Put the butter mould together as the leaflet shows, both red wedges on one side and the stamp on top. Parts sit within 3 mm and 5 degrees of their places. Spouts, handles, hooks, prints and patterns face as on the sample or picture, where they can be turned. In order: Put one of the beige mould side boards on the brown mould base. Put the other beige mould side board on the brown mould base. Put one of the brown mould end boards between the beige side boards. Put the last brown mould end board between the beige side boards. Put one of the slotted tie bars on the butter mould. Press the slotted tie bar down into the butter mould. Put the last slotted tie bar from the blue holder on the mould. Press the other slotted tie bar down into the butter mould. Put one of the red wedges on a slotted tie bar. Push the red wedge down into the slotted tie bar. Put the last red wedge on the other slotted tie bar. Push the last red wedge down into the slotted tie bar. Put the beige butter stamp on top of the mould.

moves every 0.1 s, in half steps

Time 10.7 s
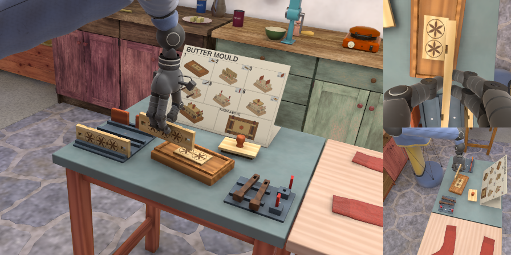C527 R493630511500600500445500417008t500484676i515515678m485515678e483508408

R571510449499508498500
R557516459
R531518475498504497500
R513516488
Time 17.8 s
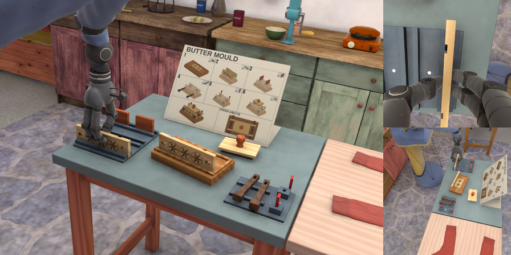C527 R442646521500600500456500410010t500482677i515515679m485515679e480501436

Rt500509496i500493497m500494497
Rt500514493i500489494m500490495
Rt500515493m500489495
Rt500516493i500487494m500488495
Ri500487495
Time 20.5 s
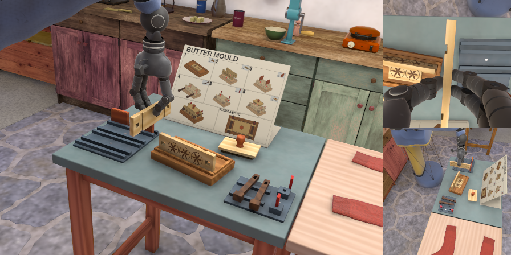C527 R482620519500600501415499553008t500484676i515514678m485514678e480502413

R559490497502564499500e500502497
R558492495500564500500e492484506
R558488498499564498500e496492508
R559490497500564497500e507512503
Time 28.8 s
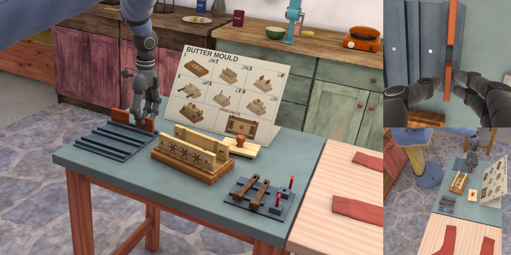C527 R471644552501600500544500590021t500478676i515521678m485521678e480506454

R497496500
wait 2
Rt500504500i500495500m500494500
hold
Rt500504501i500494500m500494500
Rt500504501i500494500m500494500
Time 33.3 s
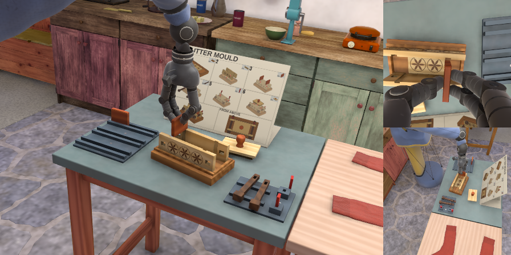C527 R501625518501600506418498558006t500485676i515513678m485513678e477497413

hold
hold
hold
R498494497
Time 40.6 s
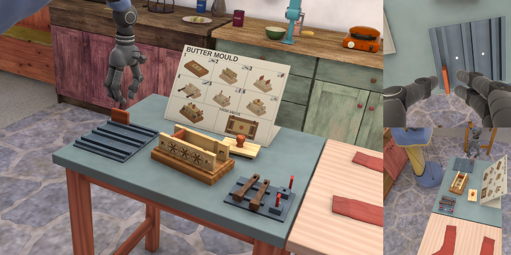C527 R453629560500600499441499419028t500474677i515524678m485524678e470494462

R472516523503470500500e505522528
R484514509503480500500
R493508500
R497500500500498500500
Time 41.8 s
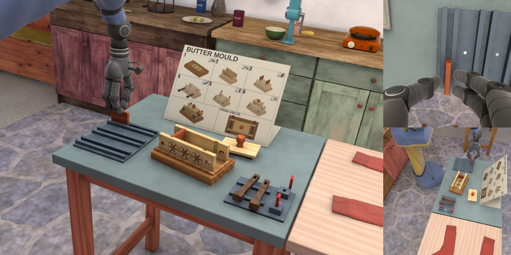C527 R449641563500600500456500410018t500480676i515520678m485519678e471499470

R498520497m500502500
R496512498i500501500
hold
hold
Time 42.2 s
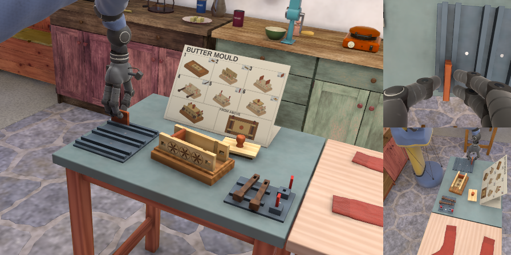C527 R449644563500600500456500410021t500477676i515521678m485521678e472501471

R499496498
hold
Rt500504500i500497500m500496500
Rt500505500i500496500
Rm500496500
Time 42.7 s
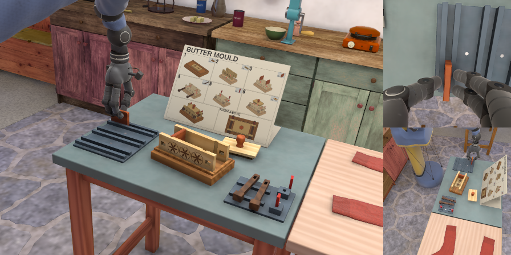C527 R449644563500600500456500410016t500480676i515519678m485519678e472501471

Rt500505500i500496500m500495500
Rt500505500i500496500
Ri500496500m500495500
Rt500501500i500501500m500499500
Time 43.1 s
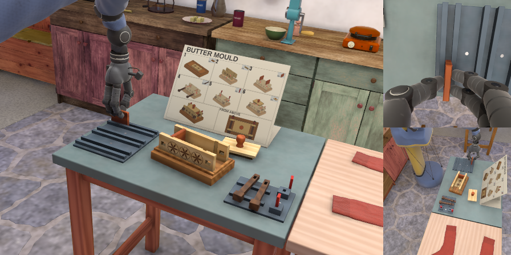C527 R449644563500600500456500410009t500484677i515516678m485515678e472501471

Rt500506497i500496498m500496498
Rt500512494i500492496m500492496
Rt500515493i500488495m500488495
hold
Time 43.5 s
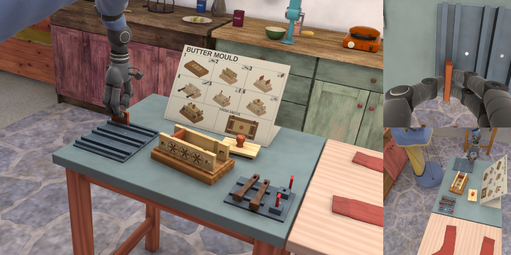C527 R449644563500600500456500410006t500486676i515515677m485515678e472501471

Ri500489496
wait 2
R497484500
R499468498500502500500
R502444496500508500500
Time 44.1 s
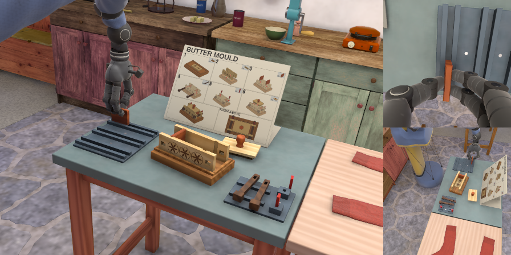C527 R449641563500600500456500410006t500486676i515515677m485514678e471500470

R507428490500516500500e503484463
R528420475502530499500
R550426457500544500500
R567444442500550500500
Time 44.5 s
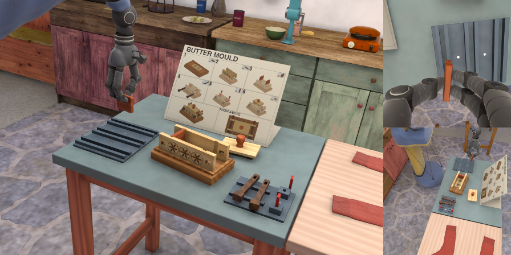C527 R455626558500600501438500422006t500486676i515515677m485514678e473496457

R574466435500552500500
R579480431498552501500
R583486430497552500500e533536422
R581488432499552498500
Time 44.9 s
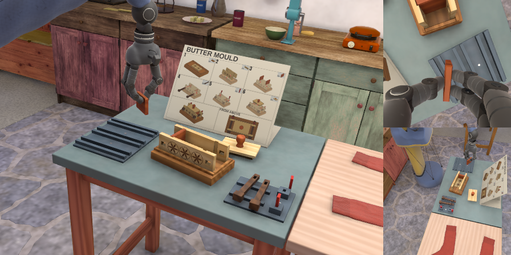C527 R472621544499600501413500450006t500486676i515515677m485514678e480501438

R582490429499552498500e517522428
R582488429499550498500e505504435
R582486429497552500500e497494441
R583488430497552500500e496496446
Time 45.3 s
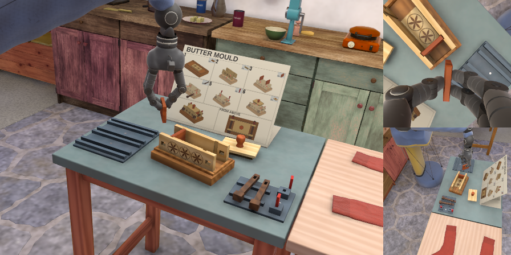C527 R490620529498600502401499486006t500486676i515515677m485514678e482504422

R581490432499552498500e492490451
R583488430499552498500e491488453
R583488430499550498500e494498455
R582490429499550498500e490492465
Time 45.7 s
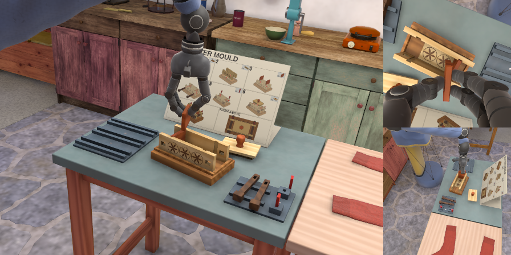C527 R506618516498600502402498519006t500486676i515515677m485514678e480502410

R577496432499548498500e493496470
R567500442499542498500
R552510455499534498500
R532518472497522500500
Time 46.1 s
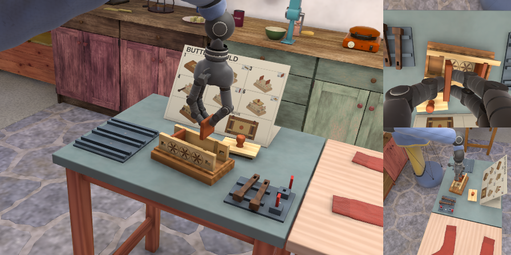C527 R523619502499600502415497552006t500486676i515515677m485514678e480504402

R515516487499512498500
R503508493499506498500
hold
hold
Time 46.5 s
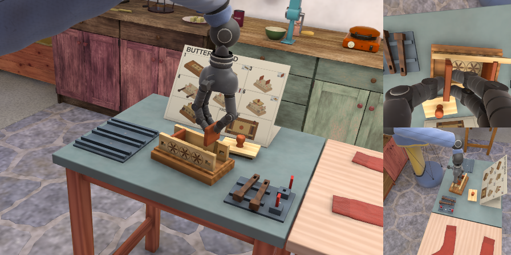C527 R525622500499600502418498557006t500486676i515515677m485514678e481506402

hold
R497504500500498500500
R497510500
R497510500
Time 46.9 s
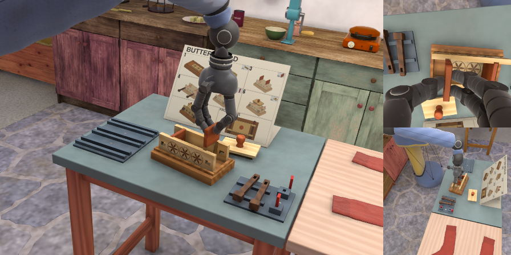C527 R525623500499600502418498557006t500486676i515515677m485514678e481507402

R497508500502500499500
R497506500
R496506498
hold
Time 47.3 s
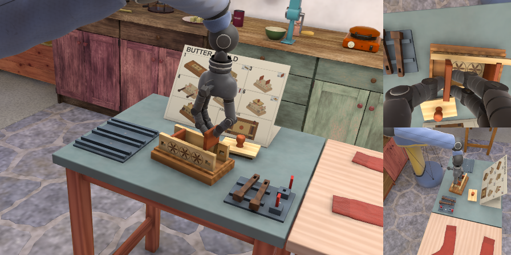C527 R525625501499600502418498557006t500486676i515515677m485514678e482508402

hold
hold
R497500500
R497508500
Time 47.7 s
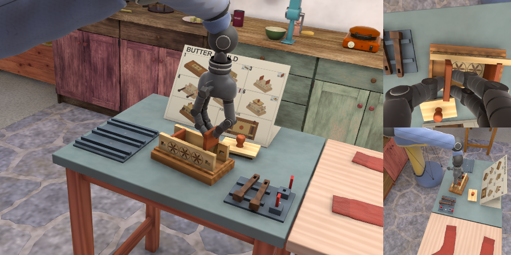C527 R525626501499600502418498557006t500486676i515515677m485514678e482508402

R499518498
R499524498
R497528500
R497532500
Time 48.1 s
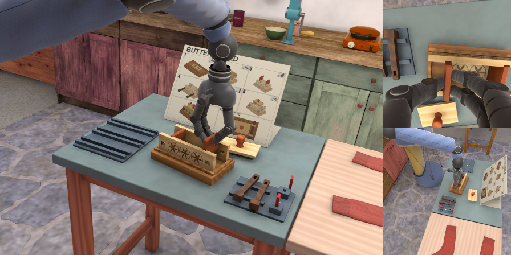C527 R525632501499600502418498557006t500486676i515515677m485514678e484511402

R496530498
R496524498
R496516498
R497512500
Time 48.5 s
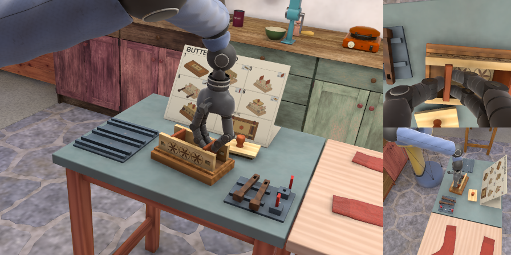C527 R525638501499600502418498557006t500486676i515515677m485514678e485515402

R497510500
R497506500
R497502500
hold
hold
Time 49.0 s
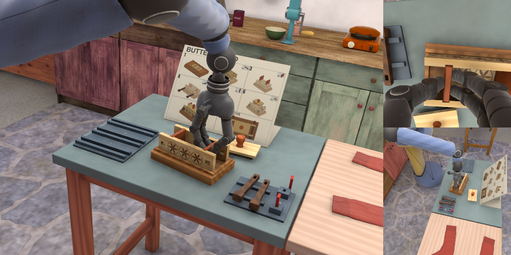C527 R525639501499600502418498557006t500486676i515515677m485514678e486516403

R498498497t500507498i500495499m500494498
R498496497t500499500i500499500m500499500
Rt500498500i500501500m500501500
Rt500498500i500503500m500503500
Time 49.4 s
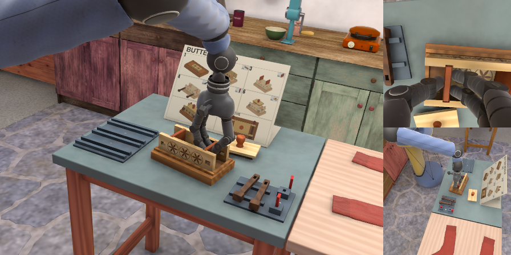C527 R525639501499600502418498557009t500484676i515516678m485515678e486516402

Rt500497500i500504500m500504500
R497496500t500492500i500508500m500508500
Rt500492500m500507500
R497492500
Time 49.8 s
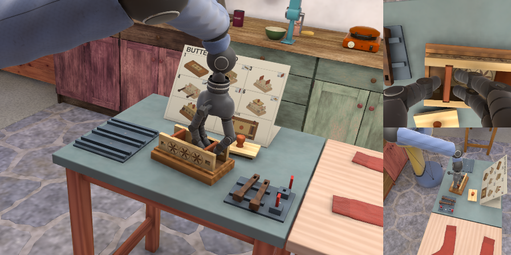C527 R525639501499600502418498557024t500476676i515523678m485523678e486516402

R497482500t500497500
R499468496
R504452485m500501500
R511444467
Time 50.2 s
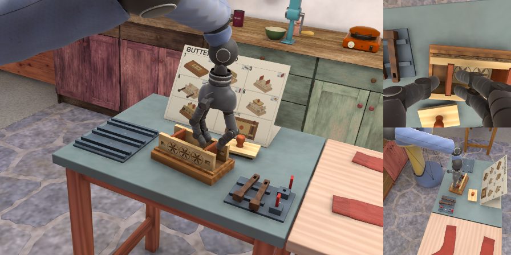C527 R526634499499600502418498557027t500474676i515524678m485524678e484513401

R526456437500498503500
R538476413
R544494404501498502500e485500449
R544504404
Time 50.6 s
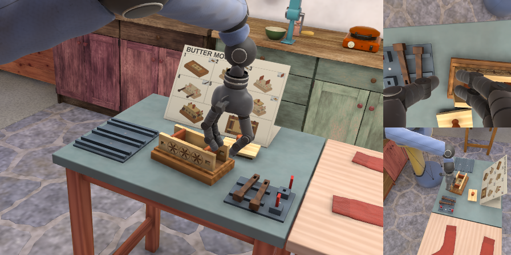C527 R534629481497600504417496555028t500474676i515524678m485525678e480511389

R541512406498498501500
R537520414498498501500
R528530436
R518536457500500500500
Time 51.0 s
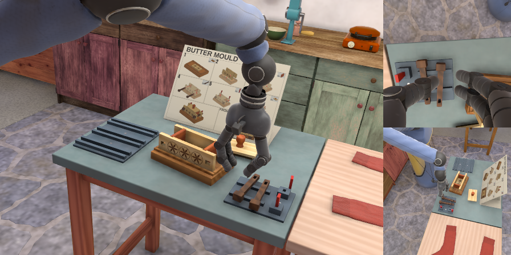C527 R542634465496600503416495554028t500474676i515524678m485525678e478511382

R508530477
R500520490
hold
R497500500
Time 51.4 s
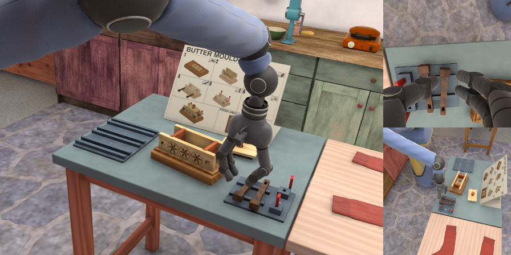C527 R543638463496600503416495555028t500474676i515524678m485525678e479514380

hold
hold
R500508500
R500520500500498500500
R502530499
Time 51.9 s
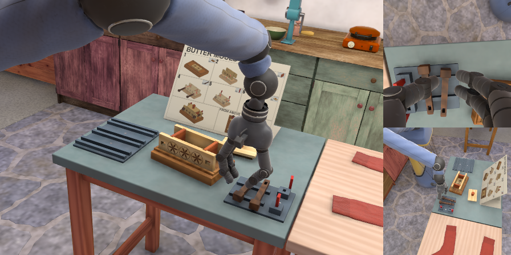C527 R543641463496600503416495554028t500474676i515524678m485525678e479515381

R502532499
R500526500
R497516500
R494510499
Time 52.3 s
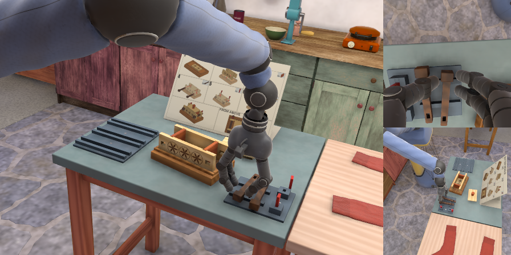C527 R544647464496600503416495554028t500474676i515524678m485525678e481519381

R493506500
R492502503500506500500
R491500504500512500500
R489498505500514500500
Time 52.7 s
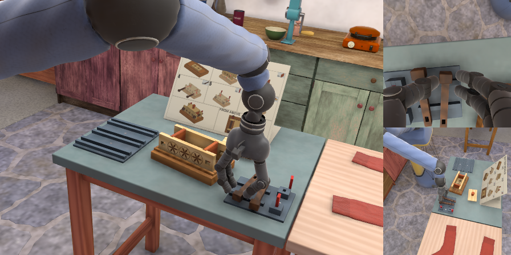C527 R543649464496600503418495557028t500474676i515524678m485525678e482520381

R488496504500514500500
R491496504500514500500
R491496504500512500500
R494498502500508500500
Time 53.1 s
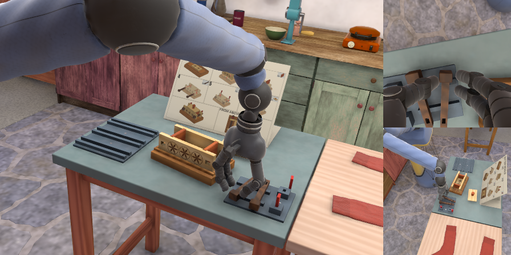C527 R541649465496600504424495565028t500474676i515524678m485525678e482521380

hold
R499502498
R500504497
R500508497
